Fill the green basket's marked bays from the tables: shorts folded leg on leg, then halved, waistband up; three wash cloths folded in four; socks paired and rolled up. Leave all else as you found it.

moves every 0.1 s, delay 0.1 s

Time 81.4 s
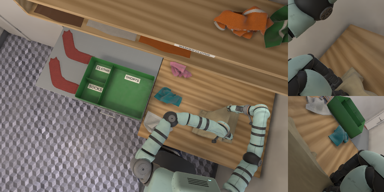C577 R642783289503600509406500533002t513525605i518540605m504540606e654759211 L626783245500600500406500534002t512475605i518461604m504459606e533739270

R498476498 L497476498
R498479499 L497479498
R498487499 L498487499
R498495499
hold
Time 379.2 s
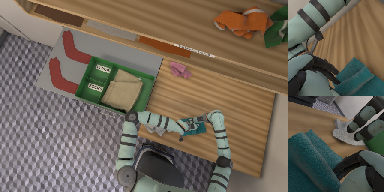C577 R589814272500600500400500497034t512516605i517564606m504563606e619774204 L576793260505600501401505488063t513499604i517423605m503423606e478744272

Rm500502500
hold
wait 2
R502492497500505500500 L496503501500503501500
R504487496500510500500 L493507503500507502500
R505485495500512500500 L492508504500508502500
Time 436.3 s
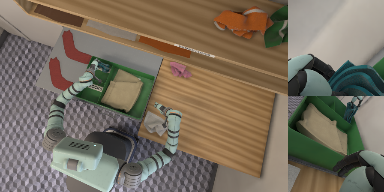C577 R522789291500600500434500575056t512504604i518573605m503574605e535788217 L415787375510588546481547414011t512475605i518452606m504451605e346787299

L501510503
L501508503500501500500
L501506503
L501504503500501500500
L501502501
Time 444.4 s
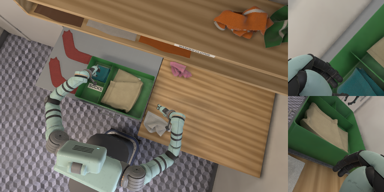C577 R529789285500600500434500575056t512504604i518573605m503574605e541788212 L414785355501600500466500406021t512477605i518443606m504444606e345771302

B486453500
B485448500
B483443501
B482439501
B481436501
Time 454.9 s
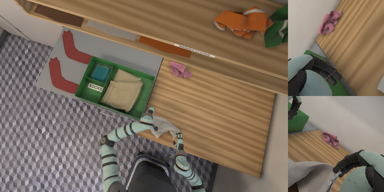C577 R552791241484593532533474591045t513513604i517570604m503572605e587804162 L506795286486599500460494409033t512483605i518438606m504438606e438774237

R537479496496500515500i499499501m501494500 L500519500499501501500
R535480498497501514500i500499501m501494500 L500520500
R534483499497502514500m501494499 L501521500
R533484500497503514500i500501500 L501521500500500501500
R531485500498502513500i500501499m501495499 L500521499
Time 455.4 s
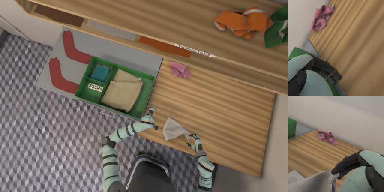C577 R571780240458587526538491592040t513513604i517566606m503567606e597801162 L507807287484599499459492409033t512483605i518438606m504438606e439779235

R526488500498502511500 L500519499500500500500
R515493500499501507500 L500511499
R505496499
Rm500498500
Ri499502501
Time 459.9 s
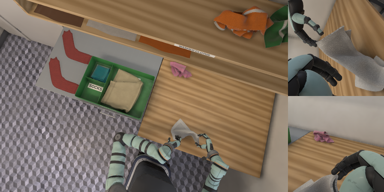C577 R582775240445580525541500591039t513514604i518566605m503566606e602798161 L543781243495589545401501486030t512482605i518439606m504440606e460771241

L528498472511512500500e531505494
L527499475510512500500
L526499478509511500500
Rm500499499 L525499482509509500500
L523500486508508500500
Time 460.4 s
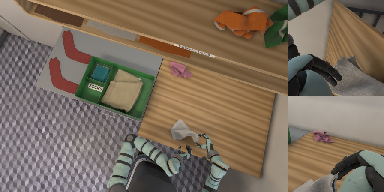C577 R582775240445580525541500591039t513514604i518565605m504566606e602798161 L561780227508577563401501511030t512482605i518439606m504440606e477772238

L521501489506506499500
Rm500499500 L520502491505504498500
L519504493505503499500
L519504495505503499500
L518504496504503498500
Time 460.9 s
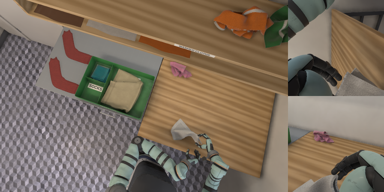C577 R582775240445580525541500591039t513514604i518565605m503566605e602798161 L573782222515568571402499521030t512482605i518439606m504440606e487772235

Ri501500500 L514504498504503498500
L507501499
hold
hold
Ri499500500
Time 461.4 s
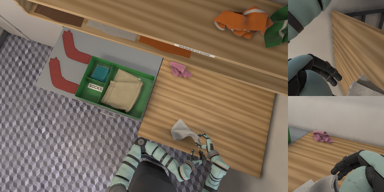C577 R582775240445580525541500591039t513514604i519565605m503565605e602798161 L580784221519564575403500525030t512482605i518439606m504440606e490771233

hold
hold
Rm500501500 L498499500
hold
hold
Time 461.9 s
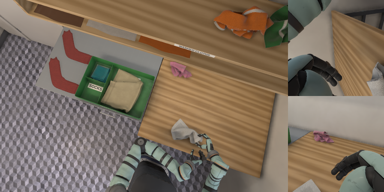C577 R582775240445580525541500591039t513514604i518565605m503565605e602798161 L580784221519564574403500525030t512482605i518439606m504440606e490771233

L498498499
hold
hold
hold
hold
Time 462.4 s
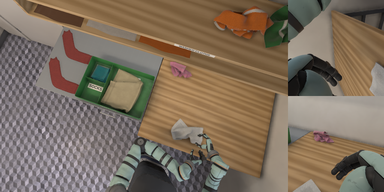C577 R582775240445580525541500591039t513514604i518565605m503566605e602798161 L580784221519564574403500525030t512482605i518439606m504440606e490771233

hold
hold
R508501499501499495500t500496500i500503500m500503500 L487495500498501501500
R517505499502498491500t500491500i500509500m500509500 L474491501497502501500
R518507499503497490500t500491500e500503493 L469490502497503501500
R516509498503496489500e498505492 L468490503496503501500
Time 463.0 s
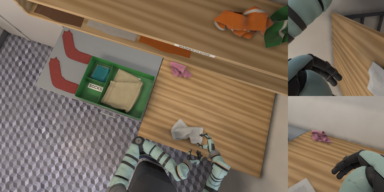C577 R586777240450583525539496592046t513510605i518569605m503569605e604798160 L575782221520566573403500526030t512482605i518439606m504440606e485772235

R511510497504497488500 L468490504496502501500
R506512496504498487500 L469492506496502502500
R501516495505499486500 L469492508496503502500
R498519494507500486500 L468492509497503501500
R496521492508500486500 L468493509498502501500
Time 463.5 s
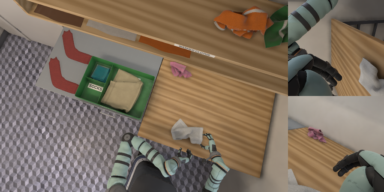C577 R593785239469590530532480593057t513504604i518574605m503575605e601803153 L558778224522572566405500532030t512482605i518439606m504440606e469769241

R495523490508500486500 L468493510498502501500
R495524489507500486500 L471494509497502501500
R495524490507500486500 L475495508497503501500
R496523492507500487500 L480496507498503501500
R496522494506500489500 L485497506498502501500
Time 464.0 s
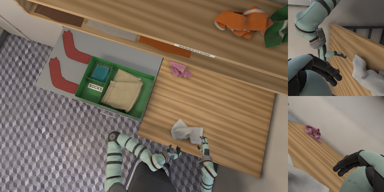C577 R591798235494590543524459588057t513504604i518574605m503575605e594812136 L541776230524575561407500537030t512482605i518439606m504440606e449766243

R495520496505500492500 L488498505499501501500
R494518497504501495500 L490499504500501501500
R493517499503501497500 L492499503500501500500
R491516501503501497500 L494499502500502500500
R491514501503501497500 L496499501
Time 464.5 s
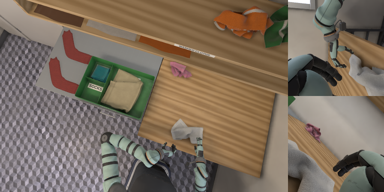C577 R589810233507586551518449584057t513504604i518574605m503575605e589815125 L535775233526576559408500540030t512482605i518439606m504440606e439764242

R492512501502500498500 L497498500
R496506500501500499500
L500499499
R500499499
hold
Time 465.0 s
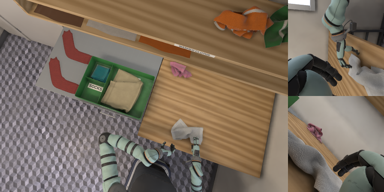C577 R586815234511584553517446582057t513504604i518574605m503575605e584816122 L534775233526577559409500541030t512482605i518439606m504440606e437764241

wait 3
R501498500 L501498499
hold
R500498499
hold
hold
R499499502
R499499506
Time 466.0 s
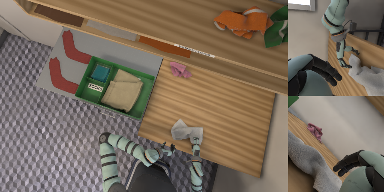C577 R586815234511584553517446582057t513504604i518574605m503575605e585816123 L534775233526577559409500541030t512482605i518439606m504440606e438763241

R500499508
R501499508
R502499507
R503498507 L500499498500501500500
R503498506
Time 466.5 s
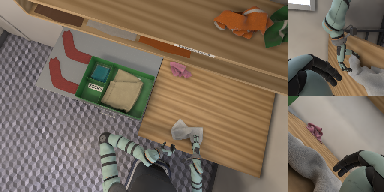C577 R586815239511584553517446582057t513504604i518574605m503575605e585816127 L534775233526577559409500541030t512482605i518439606m504440606e438763241

R503498505
R502498503
hold
hold
R502498498t500503500i500497500m500497500
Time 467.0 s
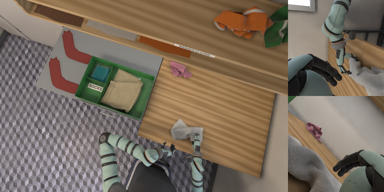C577 R588815241511584553517446582057t513504604i518574605m503575605e586816129 L534775233527577559409500542030t512482605i518439606m504440606e438764241

R505498497t500509500i500492500m500492500
R507498496t500503500i500495500m500494500
R508498495t500509500i500495500m500498500
R508498495t500501500i500498500m500498500
R508497496t500504500i500495500m500495500
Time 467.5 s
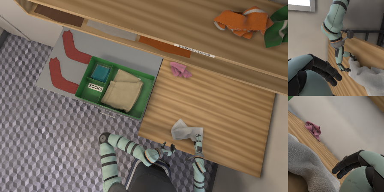C577 R591815240511584553517446582043t513512605i518567605m503569605e588815128 L534775233527577559409500542030t512482605i518439606m504440606e438764241

R508497496t500504500i500495500
R508498495t500502500i500499500m500499500
R508499495t501514497i500491498m500496499
R507498496t500501500i500499500m500498500
R507498496t500506499i500495499m500497499
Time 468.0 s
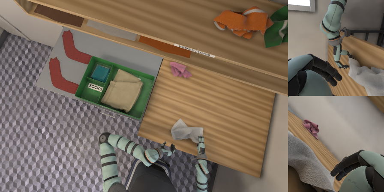C577 R596815237511584553517446582028t513520604i518559605m503563605e592814125 L534775233527577559409500542030t512482605i518439606m504440606e438764241

R506499496t499495501i500503501m500500501
hold
R501498499
R500498499
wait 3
R502498500
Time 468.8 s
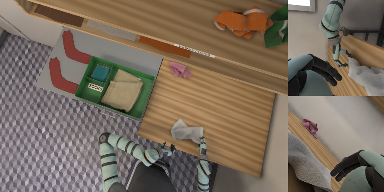C577 R598815236511584553517446582033t512516604i518562605m503562606e594813124 L534775233527577559409500542030t512482605i518439606m504440606e438764241

R505498500
R506498499
R506498499
R504498499
hold
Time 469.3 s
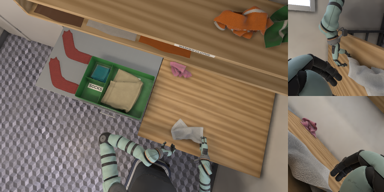C577 R600814237511584553517446582033t512516604i518562605m503562606e596812124 L534775233527577559409500542030t512482605i518439606m504440606e438764241

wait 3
Rt500504500i500497500m500496500
Rt500506500i500494500m500494500
Rm500494500
Rt500505500i500494500m500494500
Rt500504500i500494500m500494500
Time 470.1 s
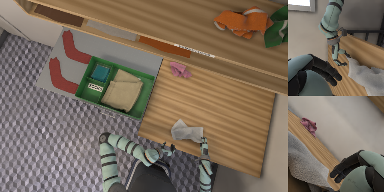C577 R601814237511584553517446582023t512521604i518557606m503557606e596812124 L534775233527577559409500542030t512482605i518439606m504440606e438764241

Rt500504500i500494500m500494500
Rt500504500i500494500m500494500
Rt500505500i500494500m500494500
Rt500505500i500494500m500494500
Rt500505500i500493499m500494499
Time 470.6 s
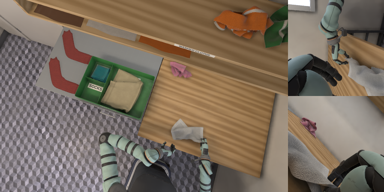C577 R601814237511584553517446582008t513527605i518548606m503548606e596812124 L534775233527577559409500542030t512482605i518439606m504440606e438764241

Rt500505500i500493499m500494499
Rt500506500i500494499m500494500
Rt500504499i500494498m500494499
Rt501516495i499489496m501494497
Rt503528488i497483492m501490494
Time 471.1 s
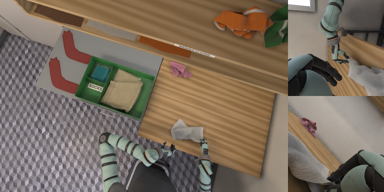C577 R601814237511584553517446582002t513528606i518543606m503542607e596812124 L534775233527577559409500542030t512482605i518439606m504440606e438764241

Rt504537482i496478488m501487492
hold
hold
R499490500499499500500
R499482500498499500500
R499478500498498500500
